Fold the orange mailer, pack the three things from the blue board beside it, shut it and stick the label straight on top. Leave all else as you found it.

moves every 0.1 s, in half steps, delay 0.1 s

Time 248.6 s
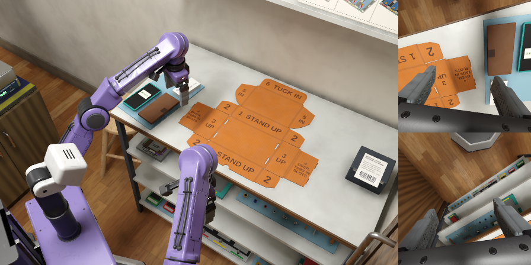C551 R499745379500600500449500586094e481726306 L481744490500600500449500586094e416730456

hold
R500498500 L500496500
R500490500e500490500 L500490500e500490500
R500478500e500478500 L500480500e500478500
R500466500e501466499 L500468500e497462500
R499456499e500456500 L500454500e500456500
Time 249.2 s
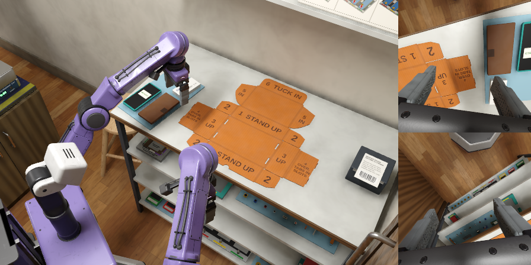C551 R499743379500600500449500586094e481725306 L481743490500600500449500586094e416728456

R499446499e499448501 L500444500e506454500
R500436500e493442504 L500434500e515460502
R500438500e496442504 L500438500e513458502
R500440500e496444504 L500442500e510456502
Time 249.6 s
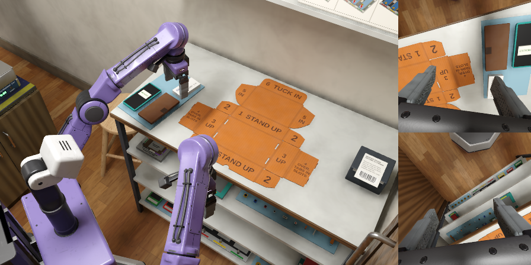C551 R499734379500600500449500586094e480716306 L481734490500600500449500586094e417721456

R500450500e500450500 L500450500e500450500
R500450500e500450500 L500450500e500450500
R500450500e500448500 L500448500e501450501
R500450500e500448500 L500448500e500448500
